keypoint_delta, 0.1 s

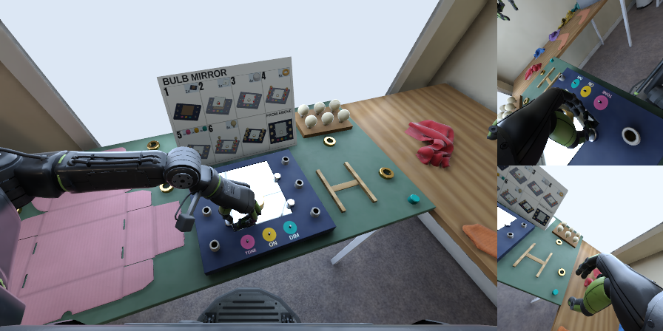R 480 273 264, -1 100 -1, -20 0 98, 45, tips 15 17 124, 24 77 125, 7 77 125, -10 40 66, -22 39 60. L -25 519 232, -1 100 1, -100 -1 3, 32, tips 15 -23 124, 23 -70 125, 6 -70 126, -10 -40 66, -22 -39 59. Base. Head 0 52. Camera 578, 0 78 62, 100 0 0

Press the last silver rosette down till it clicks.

R499511508501499493498499507t500496500i500504500m500504500r500500500l500500500 L497502500507500498498499498t500499500i500501500m500499499r500500500l501500499 B500500500
